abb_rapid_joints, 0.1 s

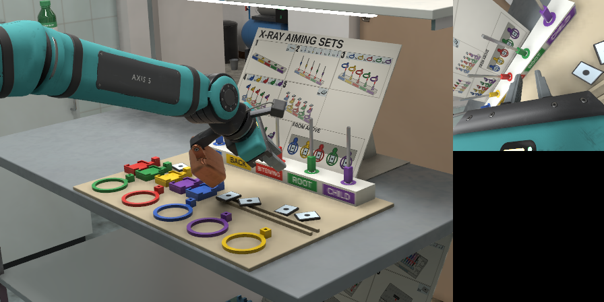R joints -28 -8 118 -10 22 -125, 646 299 84, 68 29 -67, -13 -85 -50, 27. Camera 92 -961 545, 32 90 -31, 94 -35 -4
MoveAbsJ [-28.3,-8.1,118.4,-9.7,22.3,-124.7], vmax, fine, tool0;
g_MoveTo 26.7;

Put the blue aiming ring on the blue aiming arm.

MoveAbsJ [-28.7,-9.4,119.5,-6.1,24.7,-114.8], vmax, fine, tool0;
g_MoveTo 36.2;
